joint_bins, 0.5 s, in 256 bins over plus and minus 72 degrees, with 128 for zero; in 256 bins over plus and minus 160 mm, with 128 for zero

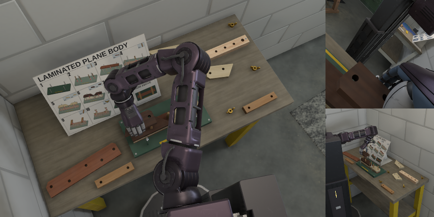R joints 55 117 -88 114 128 -76 -127, 149 -410 143, 1 0 -100, -31 95 0, 53, tips 13 7 105, 18 73 105, 3 72 105, -11 72 102, -24 74 92. Torso joints 725. Base. Camera 131 -69 1177, -8 -34 -94, -98 18 1

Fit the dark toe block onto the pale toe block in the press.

117 149 103 122 133 137 86 121 128 128 128 128 128 128 128 128 128 128 128 128 128 128 128 129 128 128 128
